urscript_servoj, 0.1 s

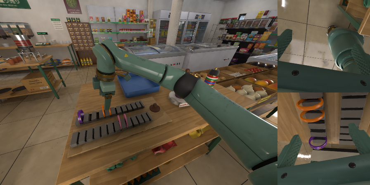R joints 106 13 -71 81 -134 114 110, 590 7 154, 16 23 -96, -97 -15 -20, 87. L joints 169 68 -129 109 164 -130 84, 433 378 230, -1 0 -100, 0 -100 0, 110. Torso joints 190. Base. Head -20 34. Camera 219 -30 421, 78 -28 -56, -34 -94 0
servoj([1.8568, 0.2192, -1.2332, 1.4093, -2.3302, 1.9929, 1.9116]) # right
rq_move(52) # right
servoj([2.9428, 1.1878, -2.2526, 1.9068, 2.8537, -2.2672, 1.4583]) # left
rq_move(0) # left
set_torso([0.190])
set_base([0.000, 0.000, 0.0000])
set_head([-0.3434, 0.5909])

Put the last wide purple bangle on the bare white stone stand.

servoj([1.8273, 0.0603, -1.1858, 1.2071, -2.3294, 1.9076, 1.9553]) # right
servoj([2.9426, 1.1888, -2.2525, 1.9061, 2.8542, -2.2672, 1.4574]) # left
set_base([0.000, 0.000, 0.0001])
